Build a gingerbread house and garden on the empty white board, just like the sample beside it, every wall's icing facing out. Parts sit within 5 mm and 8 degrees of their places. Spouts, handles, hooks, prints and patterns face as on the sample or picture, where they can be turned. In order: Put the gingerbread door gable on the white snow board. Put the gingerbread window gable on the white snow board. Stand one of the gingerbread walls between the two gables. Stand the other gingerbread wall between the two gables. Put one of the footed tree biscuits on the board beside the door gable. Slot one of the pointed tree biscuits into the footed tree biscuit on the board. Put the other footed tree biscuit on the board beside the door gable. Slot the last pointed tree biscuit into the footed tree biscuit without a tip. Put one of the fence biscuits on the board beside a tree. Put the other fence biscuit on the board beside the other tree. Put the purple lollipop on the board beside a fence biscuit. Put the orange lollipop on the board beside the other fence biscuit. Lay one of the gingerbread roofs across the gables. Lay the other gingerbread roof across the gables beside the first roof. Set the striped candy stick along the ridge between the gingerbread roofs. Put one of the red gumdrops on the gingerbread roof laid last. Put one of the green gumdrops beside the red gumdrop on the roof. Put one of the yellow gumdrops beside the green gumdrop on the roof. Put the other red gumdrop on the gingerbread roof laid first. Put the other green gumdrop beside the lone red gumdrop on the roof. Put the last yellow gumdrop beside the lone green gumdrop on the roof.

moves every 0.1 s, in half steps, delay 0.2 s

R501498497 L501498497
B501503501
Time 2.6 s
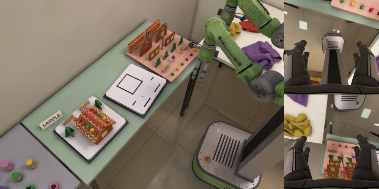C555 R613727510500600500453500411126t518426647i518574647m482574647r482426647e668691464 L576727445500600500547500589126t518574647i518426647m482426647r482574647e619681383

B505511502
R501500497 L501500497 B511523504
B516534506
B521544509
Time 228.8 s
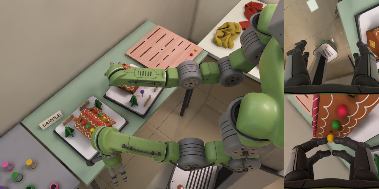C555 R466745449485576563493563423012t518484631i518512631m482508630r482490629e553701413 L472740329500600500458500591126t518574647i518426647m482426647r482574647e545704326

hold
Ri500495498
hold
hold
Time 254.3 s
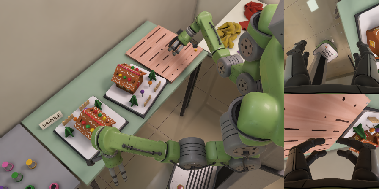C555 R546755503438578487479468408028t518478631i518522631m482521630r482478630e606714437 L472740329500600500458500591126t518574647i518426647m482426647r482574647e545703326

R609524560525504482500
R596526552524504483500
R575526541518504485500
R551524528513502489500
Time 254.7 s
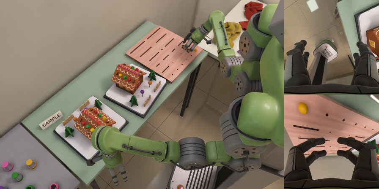C555 R569760516448585504473488404028t518478631i518522631m482521630r482478630e610717438 L472740330500600500458500591126t518574647i518426647m482426647r482574647e545703326

R529520515508502493500
R513514506
R503506501
R500502500502500499500
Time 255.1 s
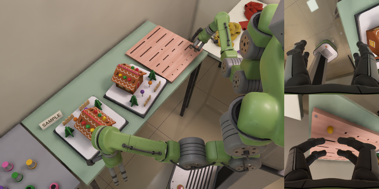C555 R581765523454588513471499404028t518478631i518522631m482521630r482478630e611719438 L472740330500600500458500591126t518574647i518426647m482426647r482574647e545703326

hold
hold
hold
hold
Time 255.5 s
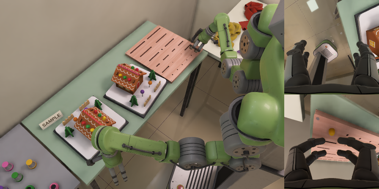C555 R581766523455588514471500404028t518478631i518522631m482521630r482478630e611720438 L472740330500600500458500591126t518574647i518426647m482426647r482574647e545703326

hold
R501498497
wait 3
R501514497t500505500i500495500m500495500r500505500
R502528495m500490500r500510500
R502532495t500505500i500495500m500495500r500507500
R503522497t500503500i500495500m500495500r500505500
R501512497t500503500i500495500m500497500r500503500
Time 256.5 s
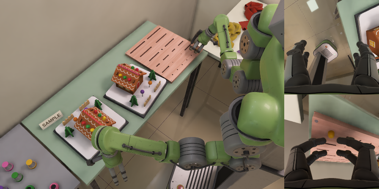C555 R581769523455588514471500404021t518481631i518519631m482518630r482482630e611721437 L472740330500600500458500591126t518574647i518426647m482426647r482574647e545703326

Ri500495500
R501502497t500501500i500499500
Rt500500499i500497499m500498499r500502499
Rt500501498i500496498m500497498r500503498
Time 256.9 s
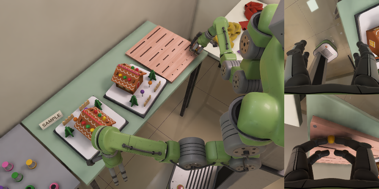C555 R581772523455588514471501404014t518485631i518514631m482513630r482487631e611722437 L472740330500600500458500591126t518574647i518426647m482426647r482574647e545703326

Rt500503498i500495498m500496498r500504498
Rt500503499
hold
hold
R502498499
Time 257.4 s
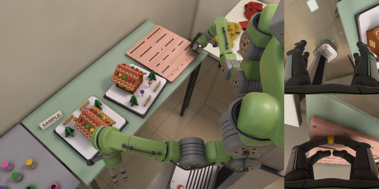C555 R581772523455588514471500404012t518485630i518513630m482509629r482491629e611722437 L472740330500600500458500591126t518574647i518426647m482426647r482574647e545703326

R502494499
R502486499
R501480497i500497499m500501501r500500501
R501474497
R499472498
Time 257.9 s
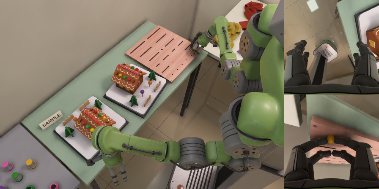C555 R582771523455588514471500404012t518485630i518513630m482508628r482492629e611722437 L472740330500600500458500591126t518574647i518426647m482426647r482574647e545703326

R489470493497500503500
R472470487495500504500
R447470473490498508500
R424470462486498509500
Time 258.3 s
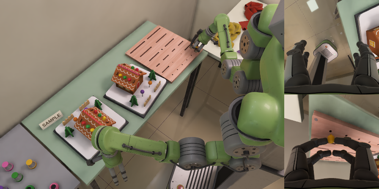C555 R581766522455588514471500404013t518485630i518513631m482509629r482492629e611720437 L472740330500600500458500591126t518574647i518426647m482426647r482574647e545703326

R401468451483496513500
R388468443481496513500
R382468441480496514500
R380468442478496516500
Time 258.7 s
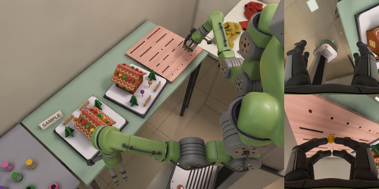C555 R566760515449586506472490405013t518485630i518513631m482509629r482492629e609717436 L472740330500600500458500591126t518574647i518426647m482426647r482574647e545703326

R380468442478496516500i500496498m500499499r500501499
R380468442478496516500i500495498
R379468442480496516500
R379468442480496516500
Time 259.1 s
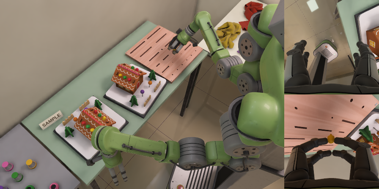C555 R541754503442581492476474407012t518485630i518513631m482509629r482492629e604715436 L472740330500600500458500591126t518574647i518426647m482426647r482574647e545703326

R380468442480496516500
R380466442478496516500
R380468442478496516500
R380468442480496516500
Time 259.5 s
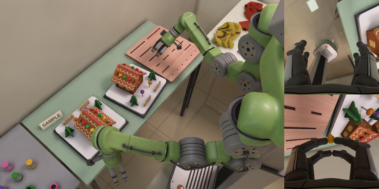C555 R516747491434573480482459411012t518485630i518513630m482508628r482492629e598713439 L472740330500600500458500591126t518574647i518426647m482426647r482574647e545703326

R391474446482498515500
R405480452485498512500
R430490462489498510500
R455498472494500507500
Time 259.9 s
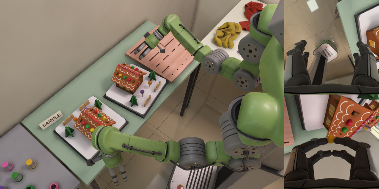C555 R492741479429562468489445417012t518485630i518513630m482508628r482492629e588711442 L472740330500600500458500591126t518574647i518426647m482426647r482574647e545703326

R477504483
R491504493499500503500i500496498r500499500
hold
R502500499
